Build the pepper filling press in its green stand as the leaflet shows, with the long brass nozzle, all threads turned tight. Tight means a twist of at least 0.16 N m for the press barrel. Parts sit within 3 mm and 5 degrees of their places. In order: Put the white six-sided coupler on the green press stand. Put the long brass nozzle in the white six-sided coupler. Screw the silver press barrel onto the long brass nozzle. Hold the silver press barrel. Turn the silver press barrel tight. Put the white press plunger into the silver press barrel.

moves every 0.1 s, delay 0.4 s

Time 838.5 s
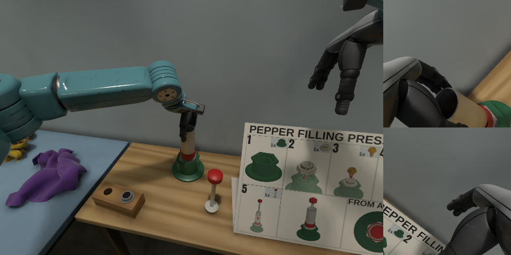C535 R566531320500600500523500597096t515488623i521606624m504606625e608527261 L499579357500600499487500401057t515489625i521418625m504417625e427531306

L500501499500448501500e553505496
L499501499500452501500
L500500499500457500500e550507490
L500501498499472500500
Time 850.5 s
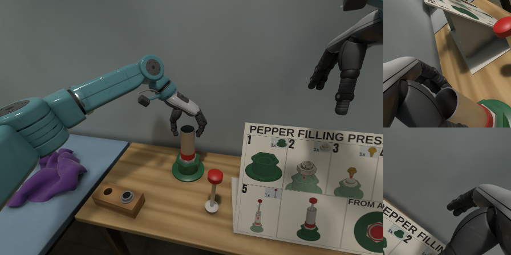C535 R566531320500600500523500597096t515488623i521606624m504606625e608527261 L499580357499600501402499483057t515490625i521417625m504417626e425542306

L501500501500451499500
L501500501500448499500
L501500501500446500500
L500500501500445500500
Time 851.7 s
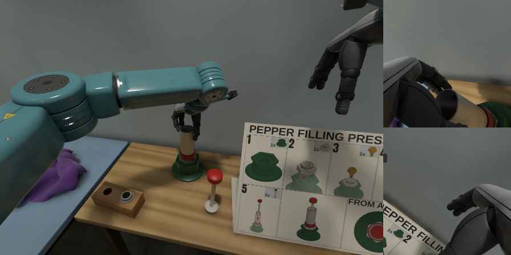C535 R566531320500600500523500597096t515488623i521606624m504606625e608526261 L499580358500600501577500436057t515489625i521417625m504417626e453532307

hold
hold
Lt500497500i500502500m500502500
Lt500494500i500505500m500505500
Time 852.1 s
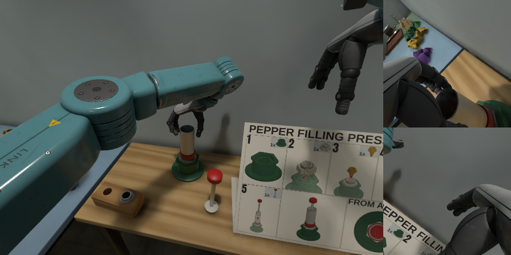C535 R566531320500600500523500597096t515488623i521606624m504606625e608526261 L499580357500600500596500473057t515489625i521417625m504417626e468533303

Li500505500m500505500
Lt500495500i500505500m500505500
Lt500496500i500505500m500505500
Lt500496500i500505500m500506500
Lt500501500i500499500m500502500
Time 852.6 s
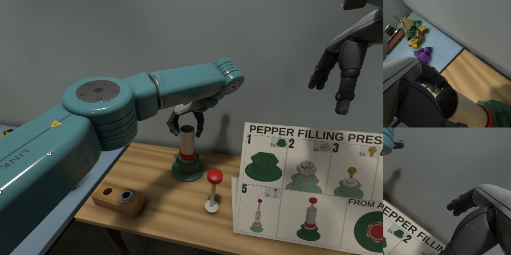C535 R566531320500600500523500597096t515488623i521606624m504606625e608526261 L499580357500600500596500473049t515485625i521421625m504421626e468533303

Lt500492499i500504499m500502499
Lt501481496i500511498m500505498
Lt502473493i499517496m500508497
L500500500500501500500m500509497
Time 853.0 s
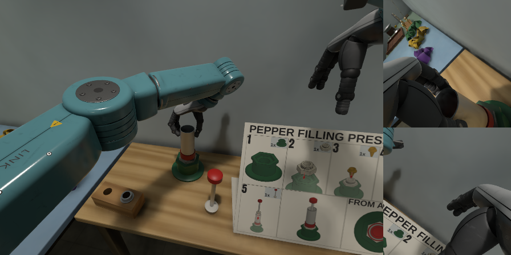C535 R566531320500600500523500597096t515488623i521606624m504606625e608526261 L499580357500600500596500473042t515482625i521425625m504425626e468533303

L500499500500514500500t502474493i499518496m500511497
L500499500500532500500e462487508
L500500500500543500500
L500500499500549500500
L500500499500553500500e447493503
L500500500500555500500
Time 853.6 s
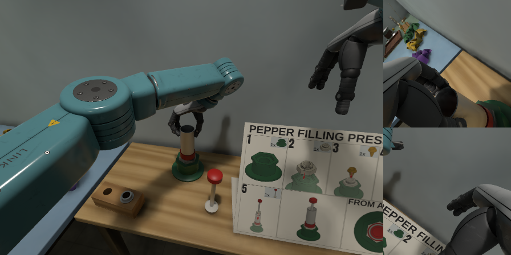C535 R566531320500600500523500597096t515488623i521606624m504606625e608526261 L499580357500600500591500459040t516480624i521425625m504425625e460531305

L500500499500555500500
L500500499499555499500e453505494
L500500499499554499500
L500500500500551499500
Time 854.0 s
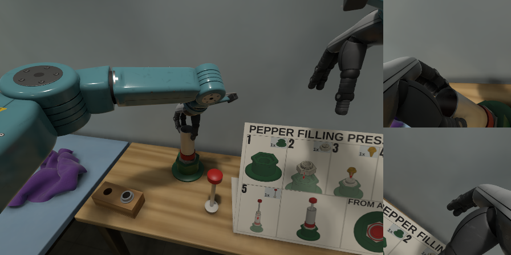C535 R566531320500600500523500597096t515488623i521606624m504606625e608527261 L499580357499600500539500408040t516481624i521426625m503426625e438528307

L500501500500549500500
L500501501500547500500
L499501501500546499500
L499500501500546500500
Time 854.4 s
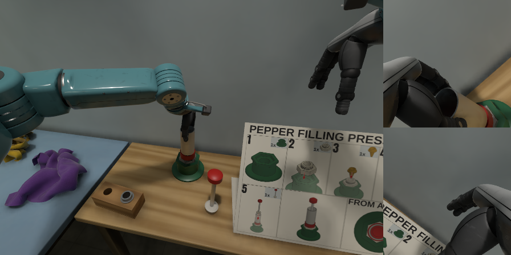C535 R566531320500600500523500597096t515488623i521606624m504606625e608527261 L499580357499600500460500408040t516481624i521426625m503426625e421531304

L499500500500547500500t500474493m501510498
L500500500500547500500
L500501500500543500500
L500501500500538501500
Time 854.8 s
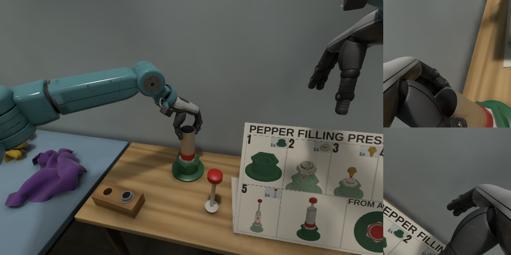C535 R566531320500600500523500597096t515488623i521606624m504606625e608527261 L499581357500600500411500455040t516481624i521426625m503426625e421539305

L500501500500531501500
L500500500501517500500
L500500499501506501500
hold
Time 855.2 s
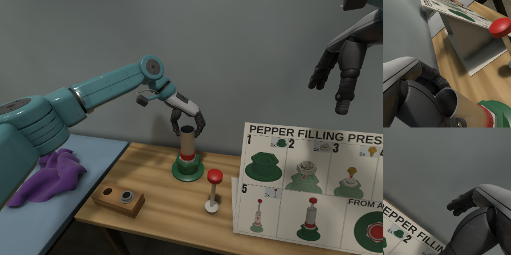C535 R566531320500600500523500597096t515488623i521606624m504606625e608526261 L499581357501600500402501518040t515481624i521426625m504426626e438542308

hold
L500500501500499500500t501484497i499510498m501506498
L500500501500498500500t500497500i500502500m500501500
L500500500t500501500i500499500m500499500
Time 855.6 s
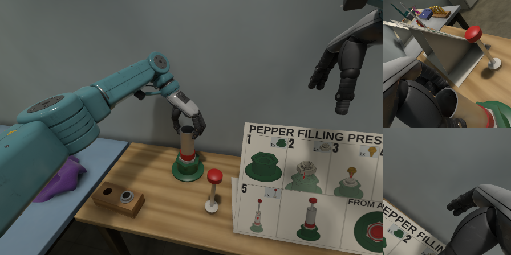C535 R566531320500600500523500597096t515488623i521606624m504606625e608527261 L499581356500600500408500540040t514481624i521426625m504426626e445541308

L500500500500499500500t500501500i500498500m500498500
L500500500500499500500t500501500i500498500m500498500
L500500500500496500500t500502500i500498500m500497500
L500500501500483500500t501507500i500493500m500494500
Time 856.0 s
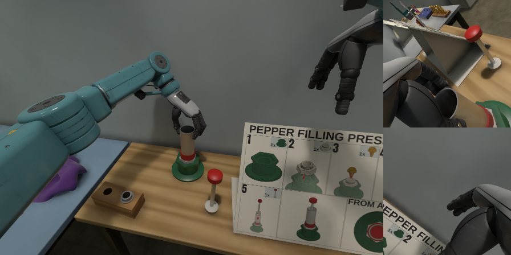C535 R566531320500600500523500597096t515488623i521606624m504606625e608526261 L499581357500600500408500538042t514483625i521425625m504425626e444541308

L500500500500469500500i500494500m500494500
L500500499500461500500t501504500
L500500499500457499500e457494492
L501500500500454499500
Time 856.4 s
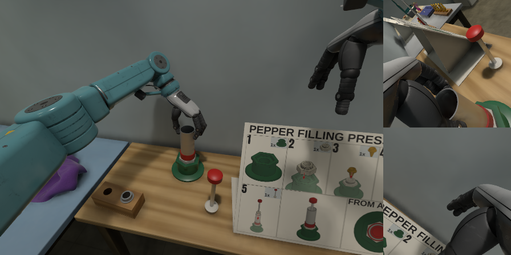C535 R566531320500600500523500597096t515488623i521606624m504606625e608527261 L499581357500600500405500533047t514485624i521423625m504422626e439542308

L501500500500454499500t500499500
L501500500500455499500
L501500499500453499500e500489499
L501500500500450499500
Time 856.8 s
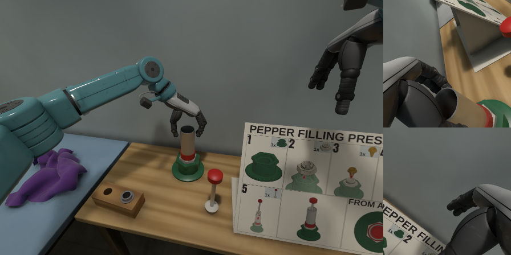C535 R566531320500600500523500597096t515488623i521606624m504606625e608526261 L499580357499600500403499474058t515490624i521417625m504417626e421540305

L501499501500448500500
L501500501500446500500
L501500501501445500500
L500500501500445500500e546493505
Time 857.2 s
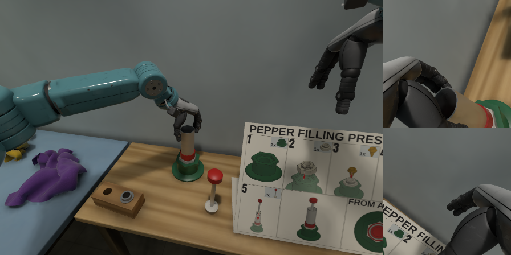C535 R566531320500600500523500597096t515488623i521606624m504606625e608526261 L499581357500600500450500413057t515489624i521417625m504417626e420535305

L499500501500445500500
L499500501500445501500
L500501500499448501500e556502496
L500501499499453501500e553499492
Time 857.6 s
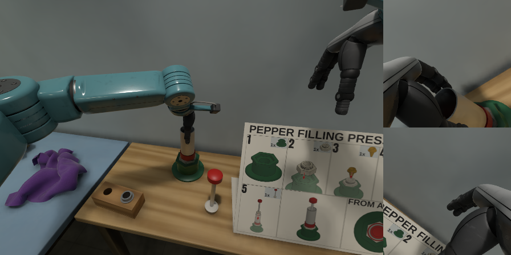C535 R566531320500600500523500597096t515488623i521606624m504606625e608527261 L499581357501600500518500402057t515489624i521417625m504417626e436532307

L500500499500457501500e551499488
L500500499500472500500
L500499499500489500500
hold
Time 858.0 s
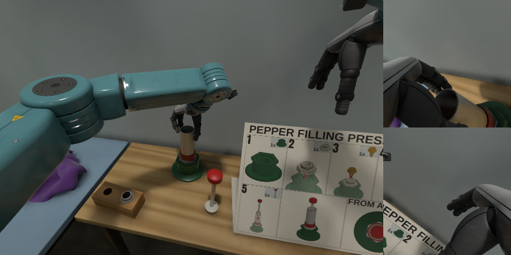C535 R566531320500600500523500597096t515488623i521606624m504606625e608527261 L499581358501600500582500443057t515489624i521417625m504417626e459532306

L500500500
hold
hold
Lt500498500i500502500m500502500
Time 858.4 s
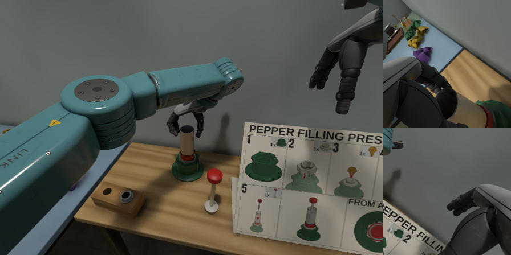C535 R566531320500600500523500597096t515488623i521606624m504606625e608526261 L499580357500600500596500473057t515489624i521417625m504417626e468532303

Lt500495500i500505500m500505500
Li500505500m500506500
Lt500496500i500505500m500506500
Lt500496500i500505500m500506500
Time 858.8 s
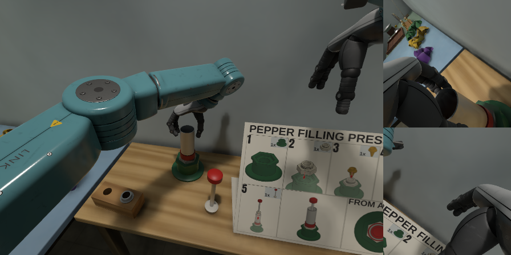C535 R566531320500600500523500597096t515488623i521606624m504606625e608526261 L499580357500600500596500473056t515489624i521418625m504417626e468533303

Lt500496500i500505500m500506500
Lt500501500i500499500m500503500
Lt501490498i500506499m500503498
Lt502476495i499514497m500507497
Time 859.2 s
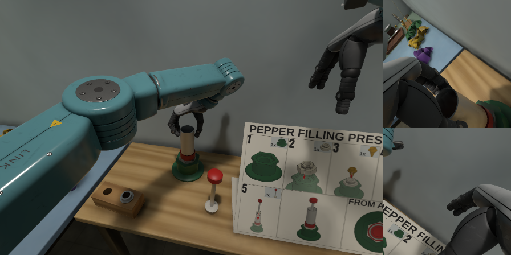C535 R566531320500600500523500597096t515488623i521606624m504606625e608526261 L499580357500600500596500473045t515484625i521424625m504425626e468533303

Lt503465490i499522495m501511496
L500500500500501500500t502467491
L500500500500514500500t502467490i499523494m501514496
L500500500500530500500
L500500500500541500500e456487508
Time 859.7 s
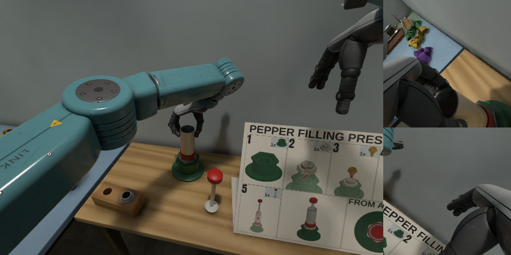C535 R566531320500600500523500597096t515488623i521606624m504606625e608526261 L499580357500600500596500473040t516481624i521426625m504426625e468533303

L500500499500546500500
L500500499499549500500
L501500500499550500500
L501500500500550500500e453499497
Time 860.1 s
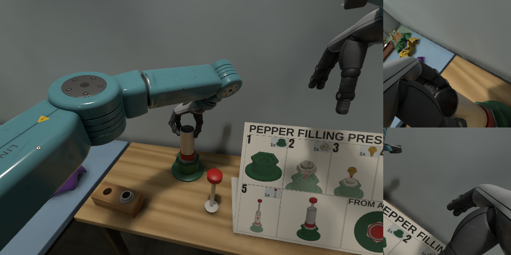C535 R566531320500600500523500597096t515488623i521606624m504606625e608526261 L499581357500600501579500439039t516481624i521426625m504427625e455529306

L500500499500550499500
L500500499499550499500
L500501499499550500500e465509493
L500501500500549500500
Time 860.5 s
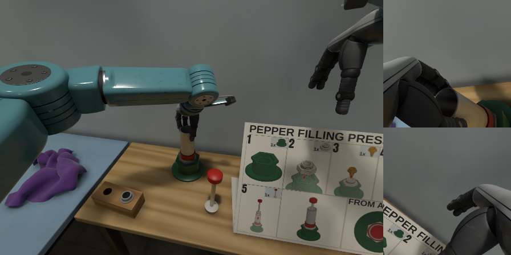C535 R566531320500600500523500597096t515488623i521606624m504606625e608526261 L499581357499600500527500404039t516481624i521426625m504427625e435528306

L499501500500547499500
L499501500499546499500
L499501501500545500500
L500501501500545500500
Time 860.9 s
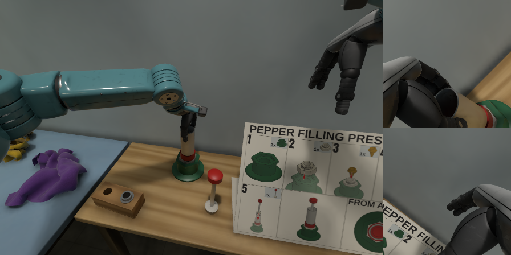C535 R566531320500600500523500597096t515488623i521606624m504606625e608526261 L499581357499600500454500411039t516481624i521426625m504427625e420532304

L500500500500542500500
L500500499500537500500
L500500499500531500500t499466489m501512496
L500500499500526500500
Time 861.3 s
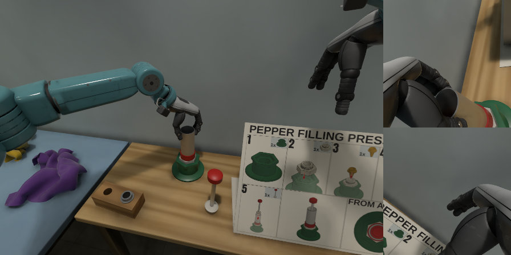C535 R566531320500600500523500597096t515488623i521606624m504606625e608527261 L499581357500600500409500459039t516481624i521426625m504427625e421539305

L500501499501520500500
L500501499501514500500t495467489m501511497
L500500499500508501500
L500500499500504501500t490467489
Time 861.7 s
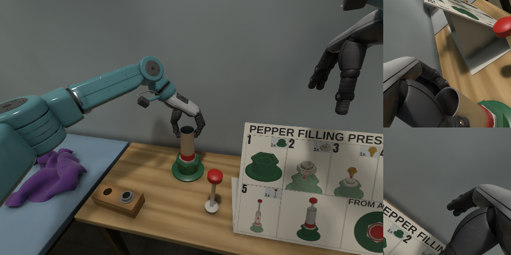C535 R566531320500600500523500597096t515488623i521606624m504606625e608526261 L499581357500600500400500509039t520481624i521426625m503428625e433542308

hold
Lt489467489
Lt497476494i501518496m502508498
Lt496491498i500506499m501503499
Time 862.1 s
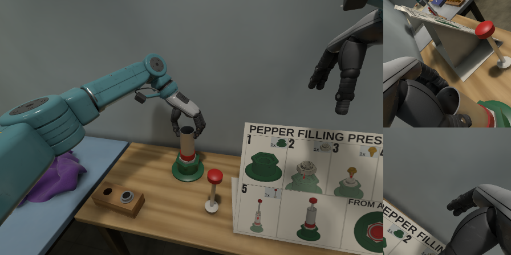C535 R566531320500600500523500597096t515488623i521606624m504606625e608526261 L499581357500600500403500525038t523480624i520426625m503429625e438542308

L499500499500501500500t500501500i500499500m500499500
L499500499500500500500t499501500m500498500
Lt499501500i500498500m500498500e498496500
L500500500500499500500t499502500i500498500m500498500
L500498500t498505500i500494500m500494500
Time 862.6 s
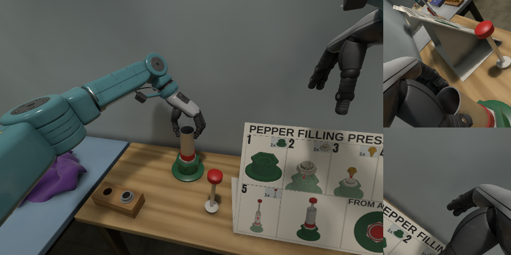C535 R566531320500600500523500597096t515488623i521606624m504606625e608526261 L499581357500600500403500525040t524482624i520425625m503428625e437542308

L500489500t495510500i500490500m501487499
L501480497t494508500i501492500
L507477486500503500500t494505500i501497500m501494500
L512479473500507500500t496501500m501500500
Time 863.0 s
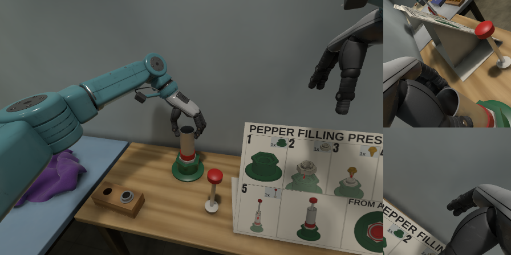C535 R566531320500600500523500597096t515488623i521606624m504606625e608526261 L499580357500600500403500524047t523485624i520421625m502424626e436541308

L517486463500509500500
L520493457500511500500
L521498455499512500500e495499499
L521500455499511500500
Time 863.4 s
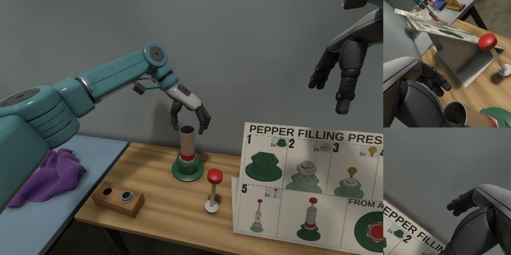C535 R566531320500600500523500597096t515488623i521606624m504606625e608526261 L501572351500600500404500528063t516492624i521414625m504414625e435537308

L521503455500511500500
L520506457500511500500
L515512468499508500500
L509516480499505500500
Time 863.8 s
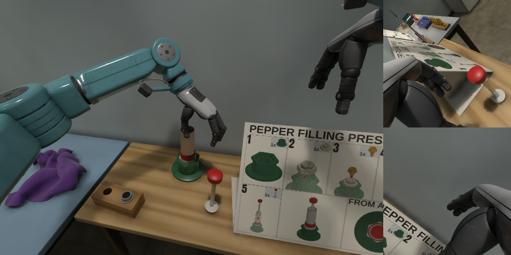C535 R566531320500600500523500597096t515488623i521606624m504606625e608526261 L510570332500600501410500544062t516492624i521415625m504415625e432537307

L504512491
hold
L500501500
hold
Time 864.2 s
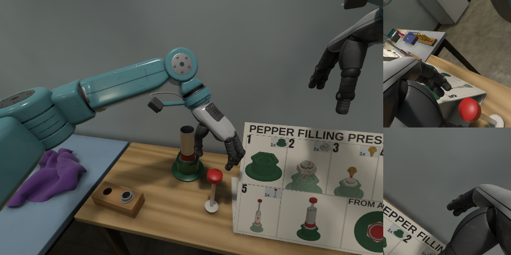C535 R566531320500600500523500597096t515488623i521606624m504606625e608526261 L516575318499600501416499554062t516492624i521415625m504415625e434540308

L500502500t499497500i500502500m500503500
L500512500t500496500m500501500e499503500
L500522500t500485499i500509500m500504500e496509499
L500524500t500499500i500501500m500500501e498511500
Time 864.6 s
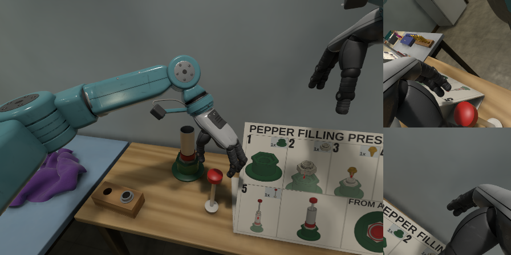C535 R566531320500600500523500597096t515488623i521606624m504606625e608526261 L517576317500600500416499555062t516492624i521415625m504415625e434540308

L500521500t500489499i500508499m500506500e499510500
L500512500t500505500i500498500m500501500
hold
hold
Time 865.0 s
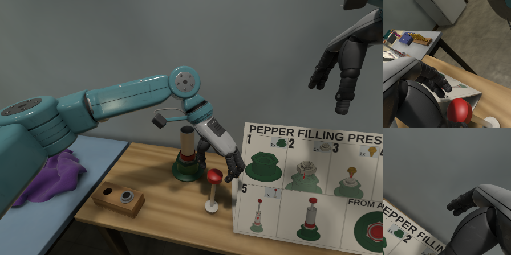C535 R566531320500600500523500597096t515488623i521606624m504606625e608526261 L517584317499600500416499555050t515484624i521420626m504417625e433543308

hold
Lt500497500i500503500m500503500
Lt500494500i500505500m500505500
Li500505500m500505500
